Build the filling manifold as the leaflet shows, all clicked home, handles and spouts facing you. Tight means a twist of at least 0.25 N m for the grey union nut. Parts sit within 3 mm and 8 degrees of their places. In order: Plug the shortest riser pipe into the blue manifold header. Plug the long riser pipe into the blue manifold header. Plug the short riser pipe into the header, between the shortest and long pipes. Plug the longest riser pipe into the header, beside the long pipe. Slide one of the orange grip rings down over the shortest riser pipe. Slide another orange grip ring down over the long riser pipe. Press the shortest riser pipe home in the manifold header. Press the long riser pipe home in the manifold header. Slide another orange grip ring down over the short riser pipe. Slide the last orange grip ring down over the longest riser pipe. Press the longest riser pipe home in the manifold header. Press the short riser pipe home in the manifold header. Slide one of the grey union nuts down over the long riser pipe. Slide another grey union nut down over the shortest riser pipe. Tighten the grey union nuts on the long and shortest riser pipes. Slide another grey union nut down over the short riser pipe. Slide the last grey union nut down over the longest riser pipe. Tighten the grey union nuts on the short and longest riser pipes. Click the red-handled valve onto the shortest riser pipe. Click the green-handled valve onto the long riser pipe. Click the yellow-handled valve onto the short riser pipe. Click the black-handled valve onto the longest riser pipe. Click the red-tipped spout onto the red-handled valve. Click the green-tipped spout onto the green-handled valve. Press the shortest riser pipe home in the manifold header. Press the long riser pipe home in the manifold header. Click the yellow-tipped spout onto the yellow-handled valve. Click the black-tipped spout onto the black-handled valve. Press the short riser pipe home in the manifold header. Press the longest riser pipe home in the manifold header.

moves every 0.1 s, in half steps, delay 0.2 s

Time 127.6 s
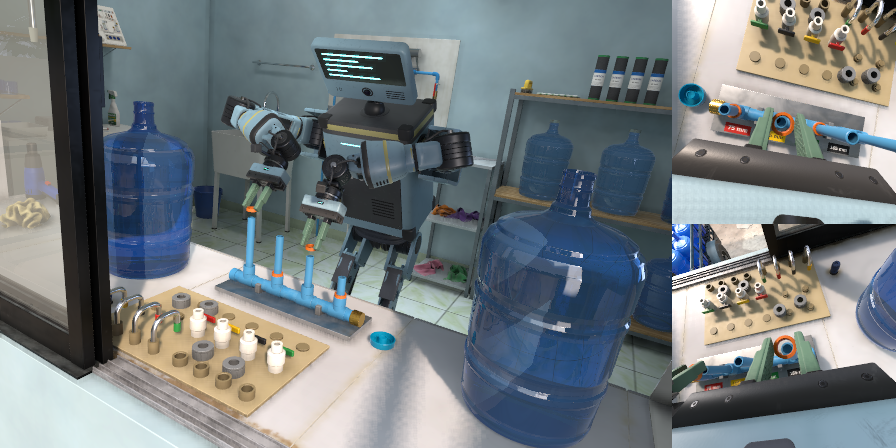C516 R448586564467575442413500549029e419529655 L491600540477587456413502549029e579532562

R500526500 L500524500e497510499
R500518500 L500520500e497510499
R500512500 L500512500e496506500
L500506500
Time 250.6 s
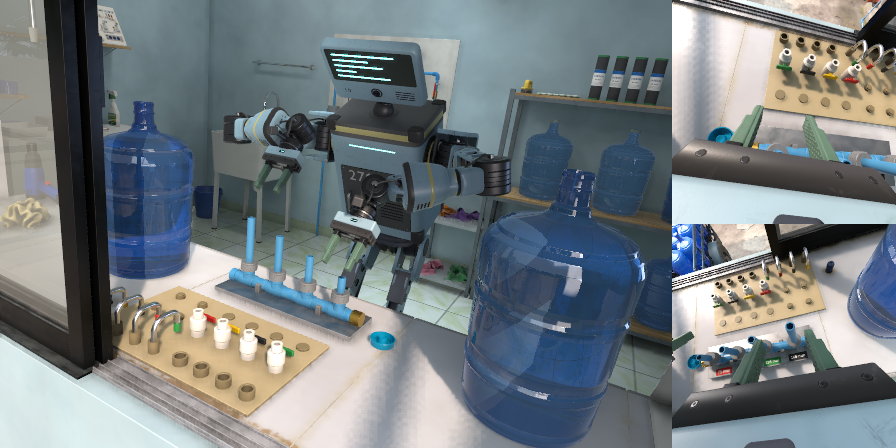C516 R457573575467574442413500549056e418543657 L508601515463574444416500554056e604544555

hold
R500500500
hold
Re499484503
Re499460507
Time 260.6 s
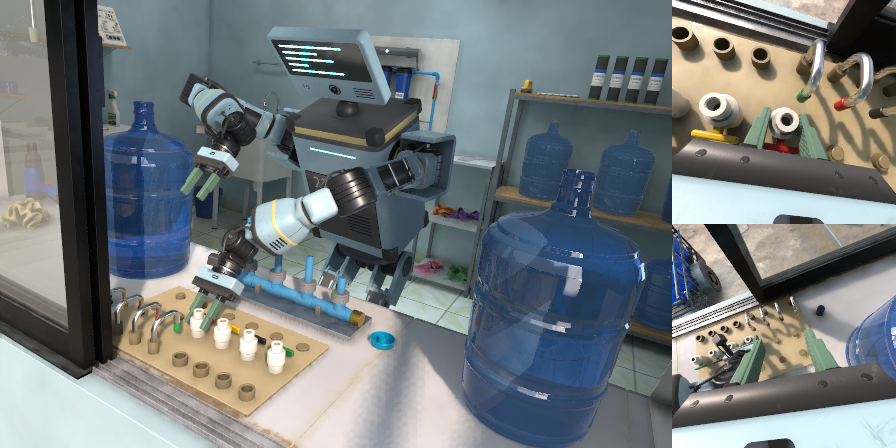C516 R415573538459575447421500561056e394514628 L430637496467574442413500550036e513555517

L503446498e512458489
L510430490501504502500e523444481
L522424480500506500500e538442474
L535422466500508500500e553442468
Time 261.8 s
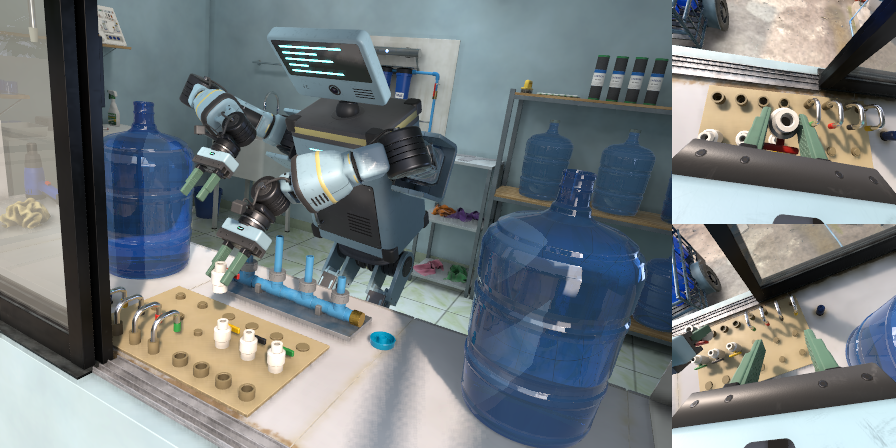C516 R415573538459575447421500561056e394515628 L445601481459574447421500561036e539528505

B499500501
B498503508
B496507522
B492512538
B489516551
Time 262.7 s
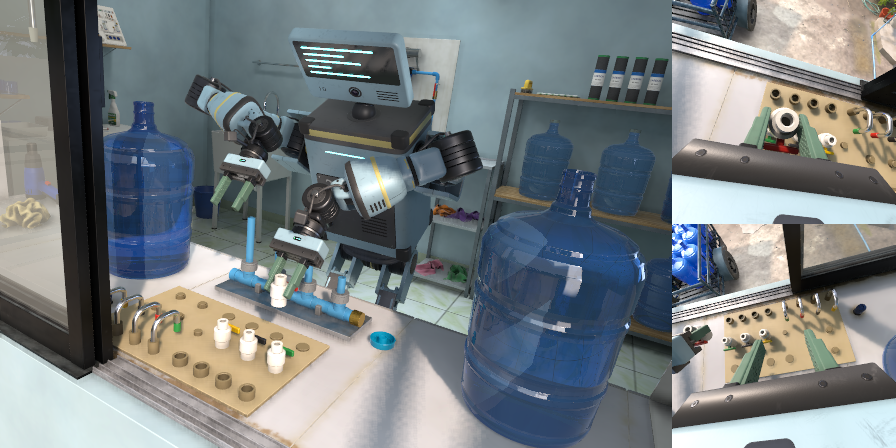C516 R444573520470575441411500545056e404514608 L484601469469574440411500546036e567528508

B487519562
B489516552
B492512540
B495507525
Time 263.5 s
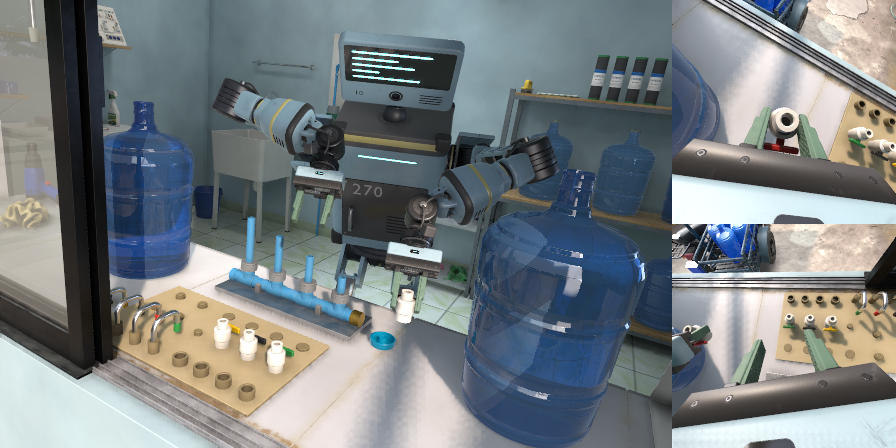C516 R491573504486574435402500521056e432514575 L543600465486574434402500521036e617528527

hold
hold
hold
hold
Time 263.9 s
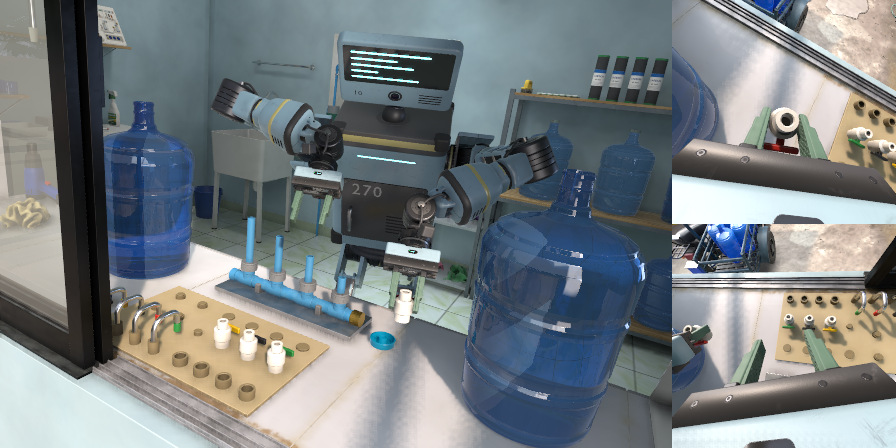C516 R490573504486574435402500521056e432514576 L542601465486574434402500521036e616528527

R497510492500502500496
R495524481500504500500
R491544467500508500500
R486558454500512500500
R485570446500514500500e525536466
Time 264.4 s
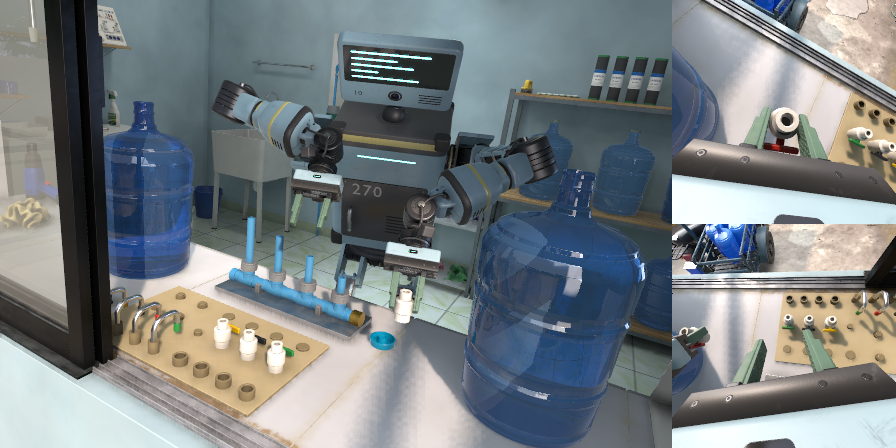C516 R490576502485575435402500522052e432516574 L542600465486574434402500521036e616528527

R484576442500514500500
R484574442498514500500
R482576442498514500500
R482576442500514498500e537550468
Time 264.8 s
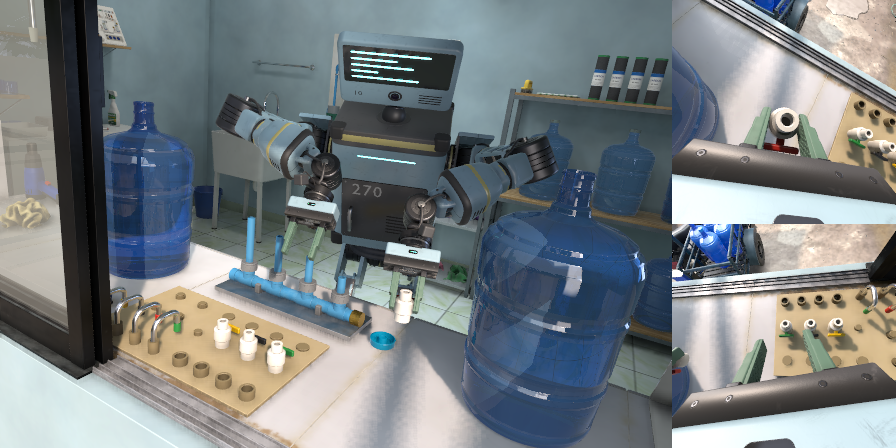C516 R487590490479575437405500532052e438525566 L542601465486574434402500521036e616528527

R482576442500514500500
R485574444498512500500
R486574450500512500500
R488564461500510500500
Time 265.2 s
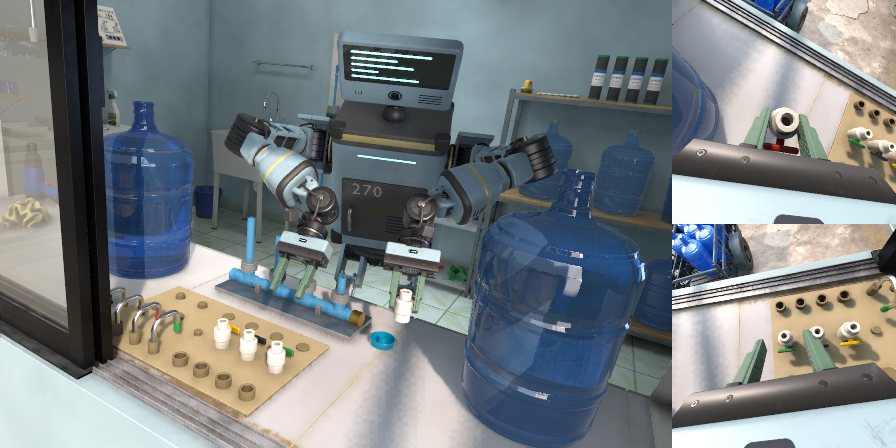C516 R483607477472575440409500542052e446537559 L542600465486574434402500521036e616527527

R494552475498506500500e529536489
R496536487e519520493
R499520496
hold
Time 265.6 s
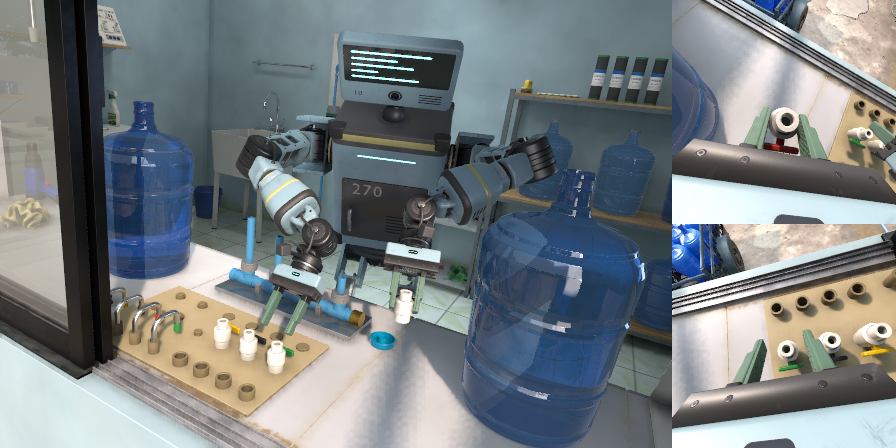C516 R480622468467574442413499549052e454548555 L542601465486574434402500521036e616528527

hold
R500500500
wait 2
R500510500
R500522500500500498500
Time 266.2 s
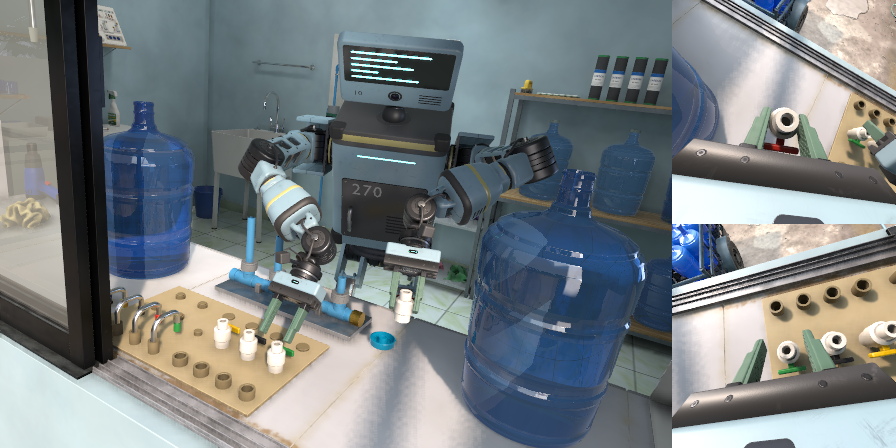C516 R480624468467574442413500549052e455550555 L542601465486574434402500521036e616528527

R502534500
R502542500500498500500
R502542500
R500538500
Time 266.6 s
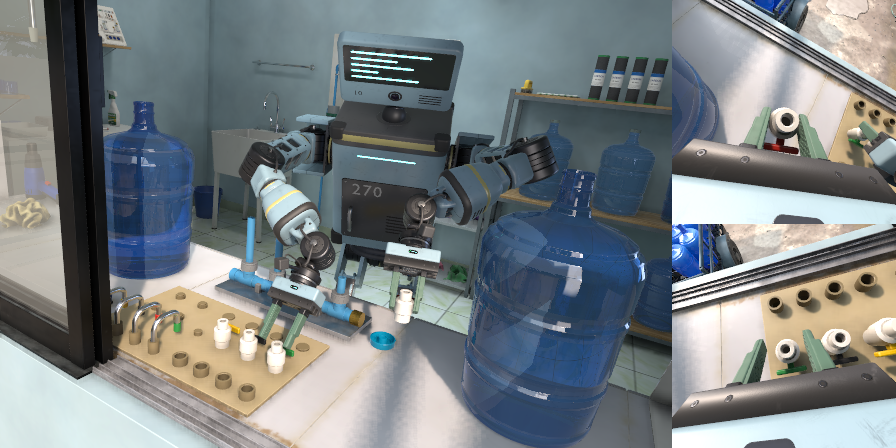C516 R480629468468574441413500549052e456553555 L542601465486574434402500521036e616528527

R500528500
R500518502
R500508500
hold
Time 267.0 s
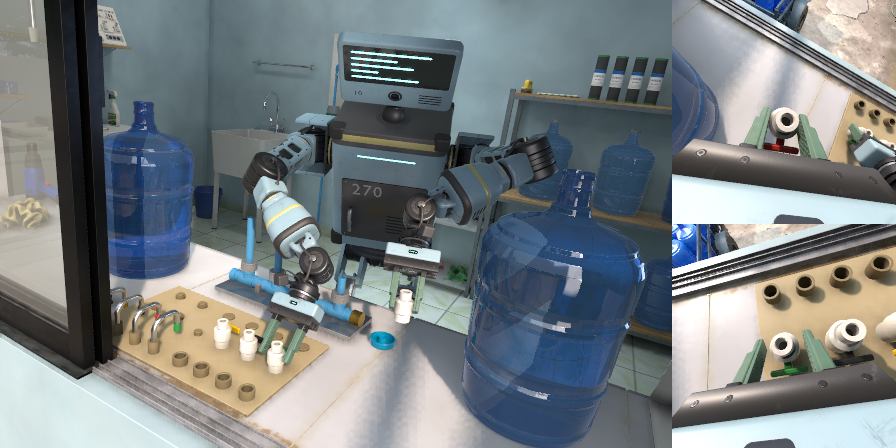C516 R480637468468574441412500548052e458559555 L542601465486574434402500521036e616528527

R500500500
R500500500500500500460
R500500500500500500460
R500500500500500500460
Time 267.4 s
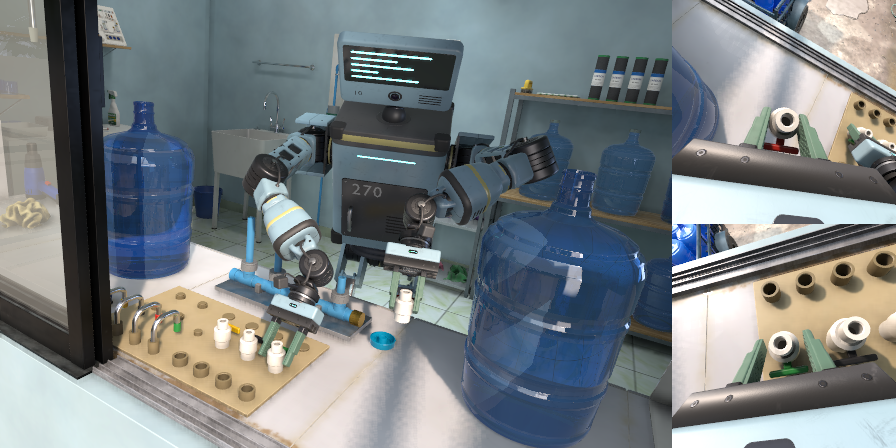C516 R481638468468574441412500548052e458559555 L542601465486574434402500521036e616528527

R500500500500500500462
hold
hold
R500490500e500488498 L500484500
R500480500e496480499 L502464500
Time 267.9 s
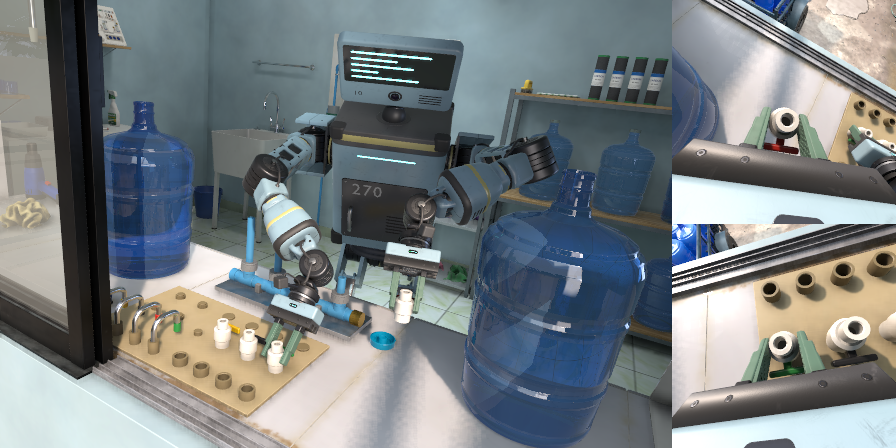C516 R480638468468574441412500548036e458559555 L542601465486574434402500521036e616528527

R500462502e490472500 L504440499
R500446502e484464503 L506428501
R503426504500496500500e476450504 L504434499
R503416508500494500500e469442509 L502458500
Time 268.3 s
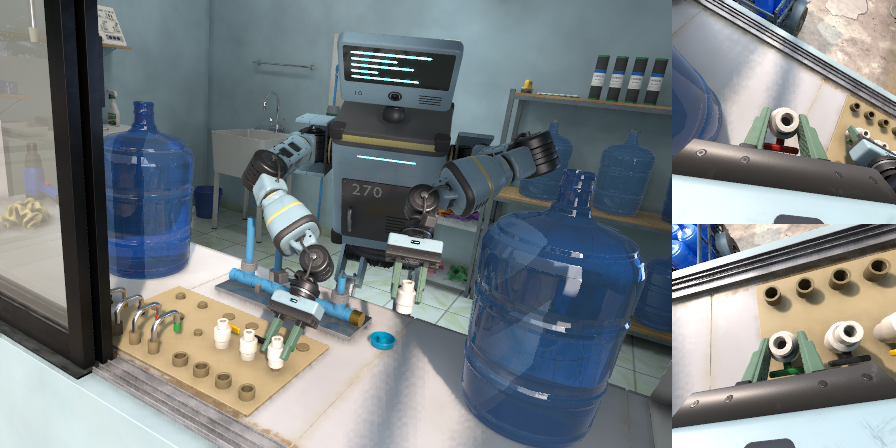C516 R480634468468574441412500548036e457556554 L543593465486574434402500521036e618524528

R504408512502490500500e466438514 L502480500
R506400513502486500500e464434518
R509400517500484500500e465436522
R509400519500484500500e467442524
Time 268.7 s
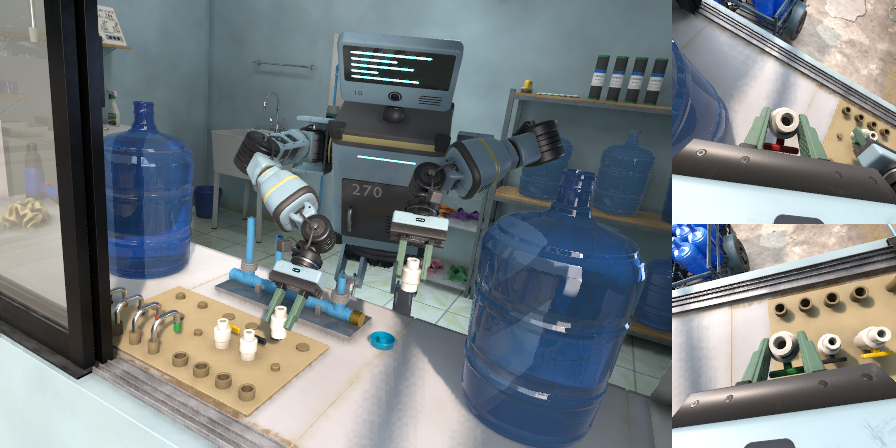C516 R481616469471574440410500543036e451543556 L544583464486574434402500521036e620518530

R509398517500484500500e470440527
R509406517500484500500e478446524
R508406515500484500500e478450526
R507414515500486500500e480456528
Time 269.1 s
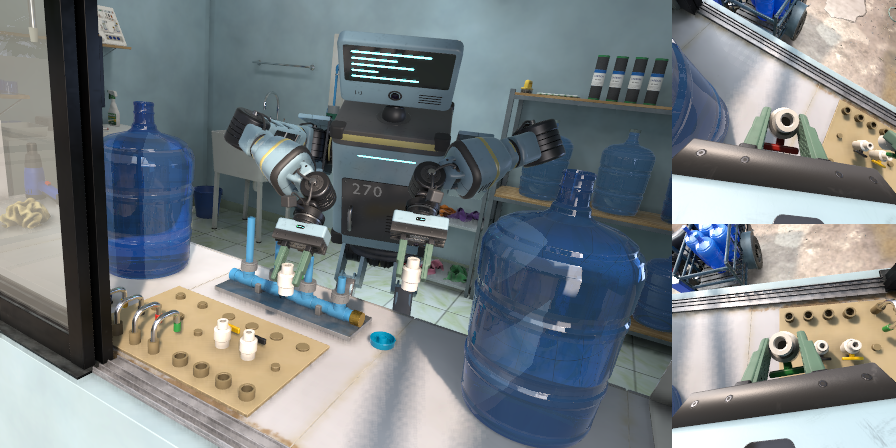C516 R483593473479574437405500532036e444530562 L544583465486574434402500521036e620518530

R506436511500490500500
R503464508502494500500
R502476502
hold
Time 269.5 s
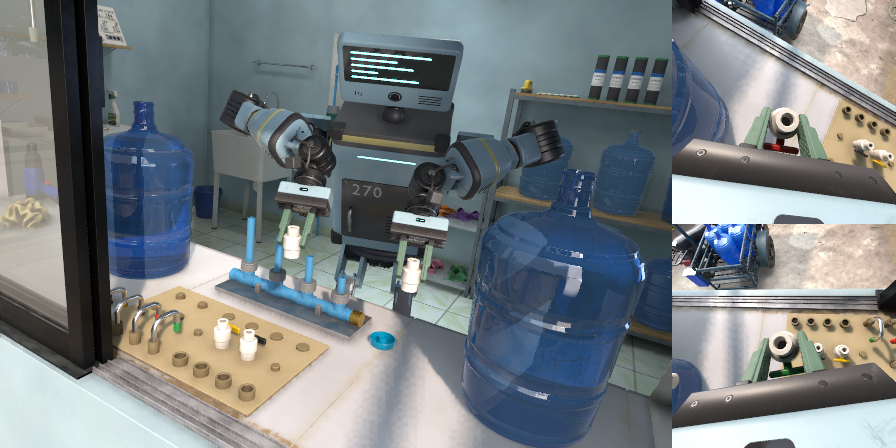C516 R484576476486574435402500522036e440521567 L544584465486574435402500521036e620519530

hold
hold
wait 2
B497500497
B487501488
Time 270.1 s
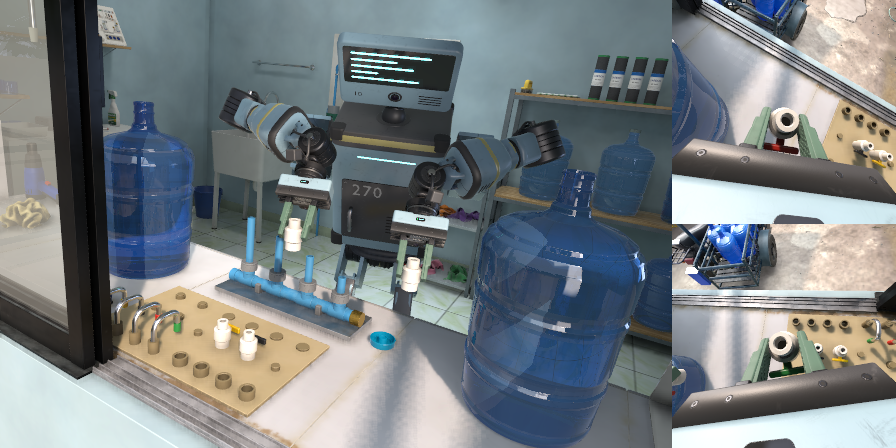C516 R485573477487575435402501521036e439519568 L544583464486574434402500521036e620519530

B472503475
B459505462
B449507454
B444508449
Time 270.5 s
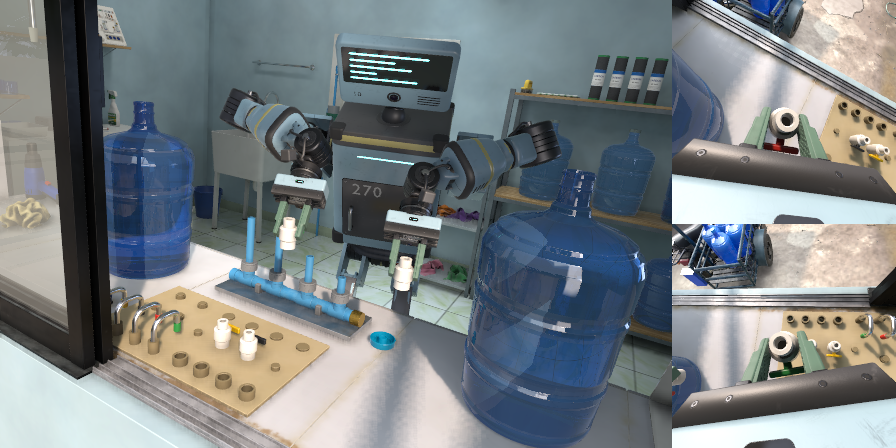C516 R480574483484575436403500525036e439519577 L539584469484575435403500524036e617519533

B443508448
B445508450
B451507455
B461506464
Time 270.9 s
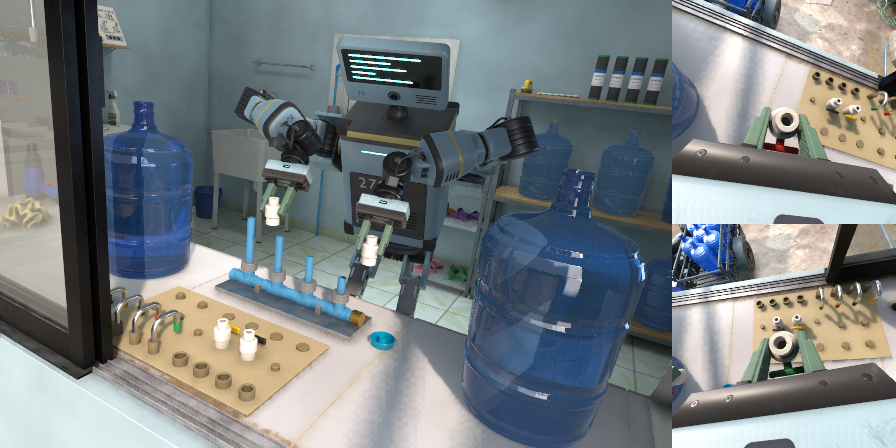C516 R467573520474574438408501539036e440519617 L523583496474574438408500539036e610519546

B473504474
B488501488
hold
hold
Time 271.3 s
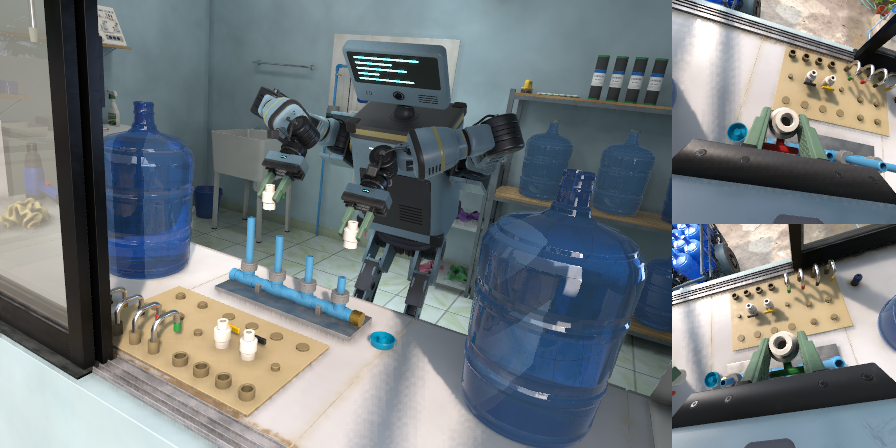C516 R462572548467574441413501549036e445519647 L514582518467574441413500549036e606519557

hold
hold
hold
hold
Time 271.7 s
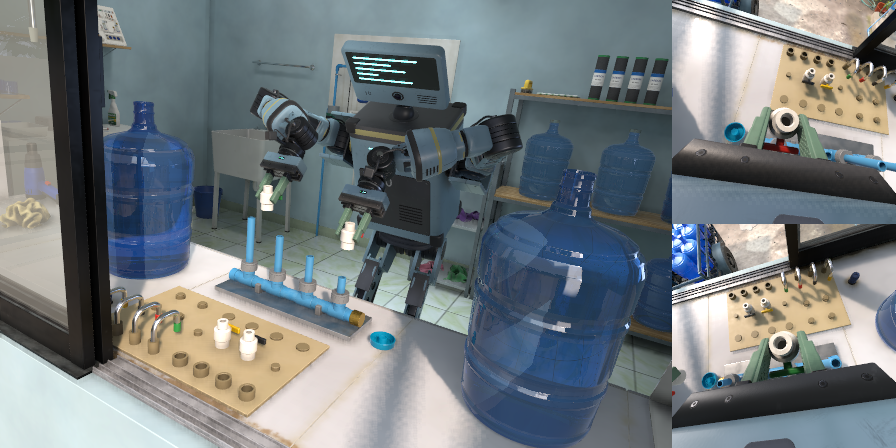C516 R460573547467575442413501550036e445519648 L513583517467574442413500550036e605519557

hold
R500500500
hold
hold
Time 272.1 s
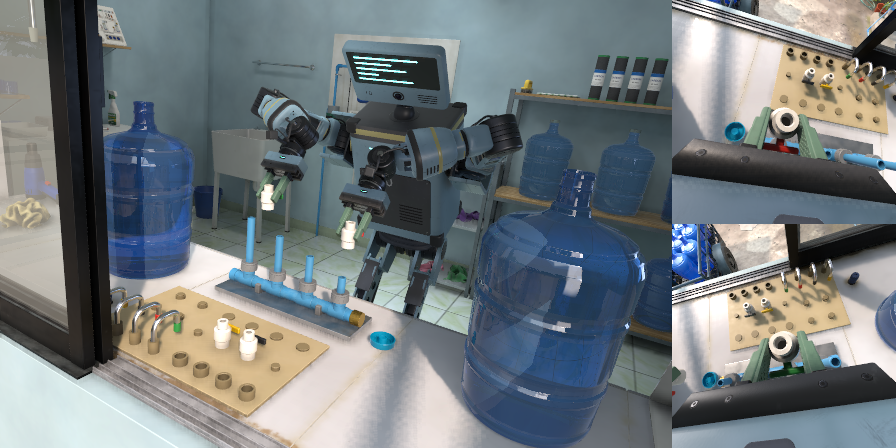C516 R461573547467575442413501550036e445519648 L513583518467574442413500550036e605519557

R505506502 L500508504
R512514505 L499518512
R523526511 L499536525
R532536515 L498552535499500498500
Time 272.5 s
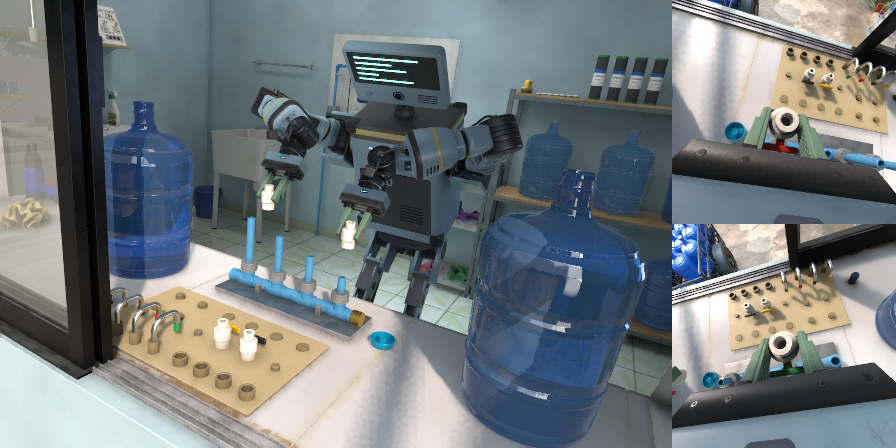C516 R461573548467575442413501550036e445520648 L513584518467574442413500550036e605519557

R535542516499498503500 L497560538e479520497
R529540512 L498554530499498498500
R518530509e506504490 L498538519
R506516504e503500496 L499522507
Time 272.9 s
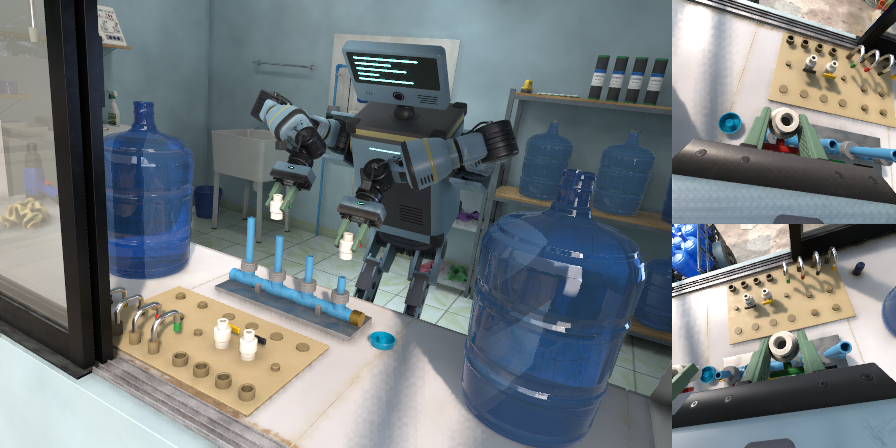C516 R468581550467574442413500549036e445522646 L513594525467574441413501550036e602523556

R503508501 L501512502
hold
hold
hold
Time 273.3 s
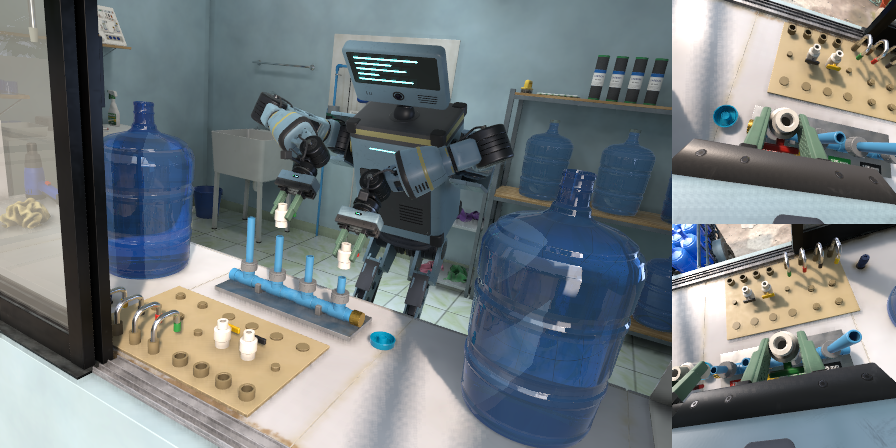C516 R470586552467574442413500549036e446524645 L513601527468574441413501549036e600526555

hold
R497508499 L497506499500502500500
R497516499 L496514497
R496524497 L498522496
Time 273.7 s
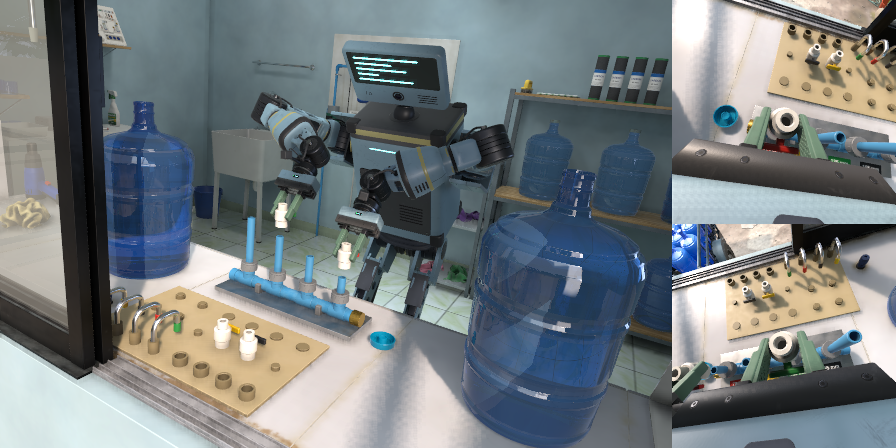C516 R470586552467574441413500549036e446523645 L512600527468574441413501549036e600525556

R499528498502502499500 L499528498500502500500
R499528498 L500528500
R500524500500500500500 L500522500
R500518500 L500518500
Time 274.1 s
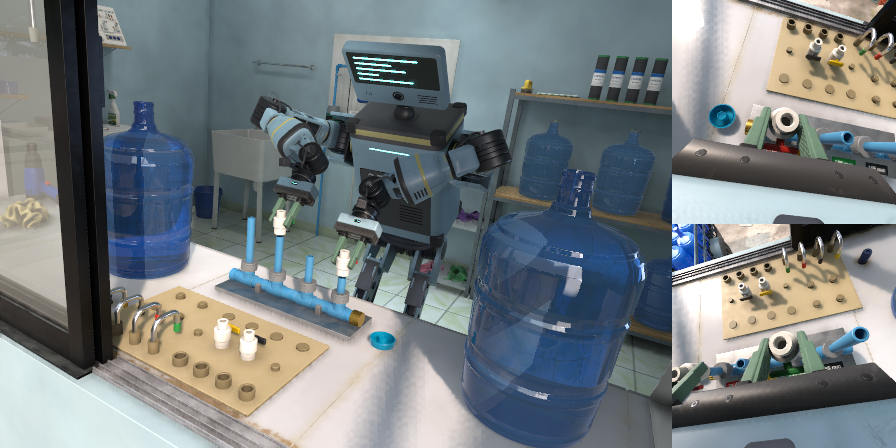C516 R469591551467575442413500550036e446526644 L512606527467574442414501550036e600529555

R500512500 L500512500
R499510498
L499506498
hold
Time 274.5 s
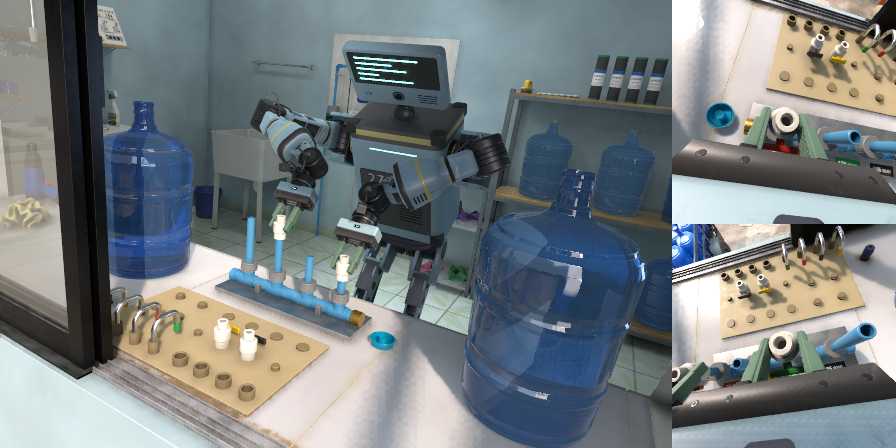C516 R470594551467574442413500549036e446529643 L512608527467574442414501551036e599531554

hold
R498512501 L500510500
R498518501e503502496 L500516500
R498522501 L500520500502500499500
R499520498 L502520499504500498500
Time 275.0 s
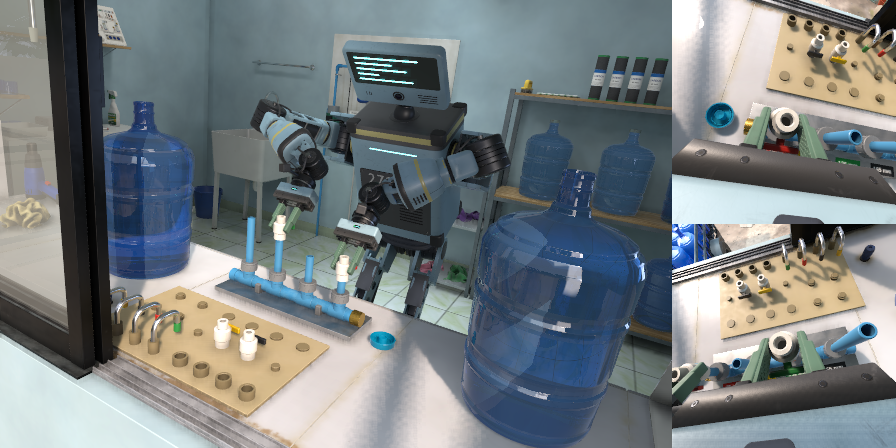C516 R470595551467574442413500549036e446529643 L512609527467574441414501550036e599532554

R498524501504500498500 L502520499
R497524499505500497500 L502524499
R497528499 L502526499505500497500
R497528499 L502526499
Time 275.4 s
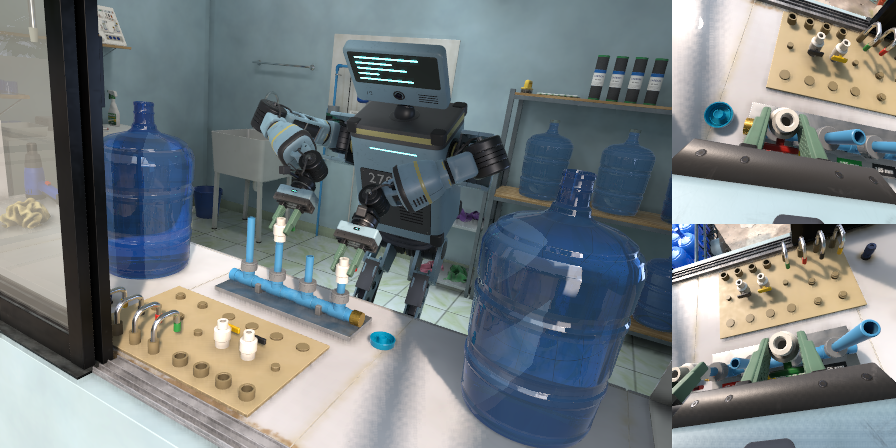C516 R470596551467574441413500549036e446529643 L512610527466574441414501551036e599533554

R497524499
L502518499
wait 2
R497520499
R497518499 L502516499
R497516499 L502514499
R497514499
R497512499 L502512499
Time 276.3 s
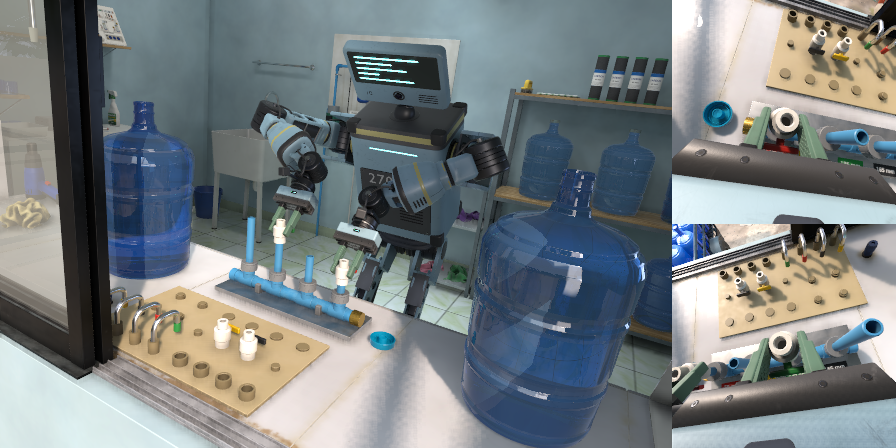C516 R470597551467574442413500549036e446530643 L512611527467574442414501551036e599533554

R497510499502500499500
L502510499
hold
R497508499
R497508499502500499523 L502508499501498497523
Le490496503
L502508499502500499500
hold
